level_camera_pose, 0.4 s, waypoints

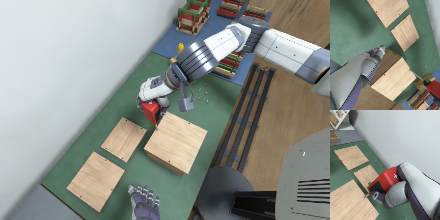R -51 443 236, -3 100 -7, -100 -3 10, 31, tips 33 25 123, 17 74 125, 3 67 123, -13 66 122, -27 68 110. L -51 504 46, 34 26 91, 39 -91 12, 31, tips 56 -103 74, 27 -145 95, 4 -154 102, -18 -145 97, -40 -123 85. Base. Camera 773, -3 88 47, 100 3 0
R487611309497600493400497510031t500500500i500500500m500500500r500500500l500500500 L487626261534526591539409512031t500500500i500500500m500500500r500500500l500500500 B500500500

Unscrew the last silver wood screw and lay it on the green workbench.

R487614309499600494400499509015t488537485i503474493m501494498 L487626262534526590539409512031i500500501m500501501l500499499
